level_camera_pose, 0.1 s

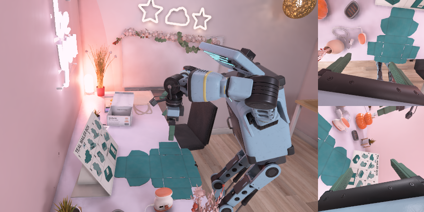R 48 483 1103, -55 32 -77, -18 -95 -27, 110. L 75 462 799, 0 100 0, 5 0 100, 110. Base. Camera 839, 2 40 92, 100 -5 0
R512621526445532423482405473110 L519615450500600500505500600110 B500500500

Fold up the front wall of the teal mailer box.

R514634534444554437450417474110
